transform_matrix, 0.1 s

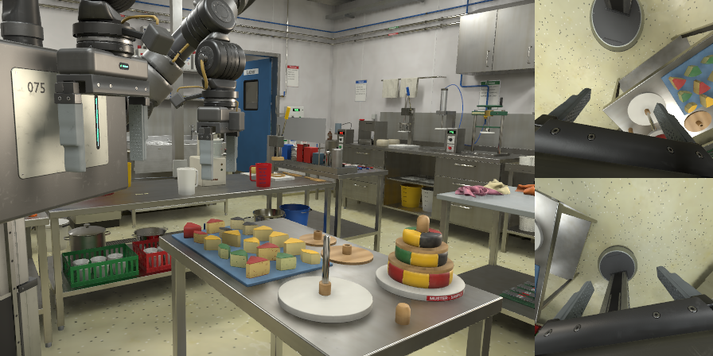R 346 -172 382, 0 0 -100, 0 -100 0, 110. L 354 156 325, 0 0 -100, 0 100 0, 110. Base. Camera 680 -618 439, -28 95 -15, 96 29 2
right matrix: 1.000 0.000 0.001 0.346 0.000 -1.000 0.002 -0.172 0.001 -0.002 -1.000 0.382; gripper: 0.110
left matrix: -1.000 -0.002 -0.001 0.354 -0.002 1.000 -0.001 0.156 0.001 -0.001 -1.000 0.325; gripper: 0.110
base: 0.000 0.000 0.000

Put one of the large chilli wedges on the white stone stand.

left matrix: -1.000 -0.011 -0.001 0.355 -0.011 1.000 -0.001 0.158 0.001 -0.001 -1.000 0.329
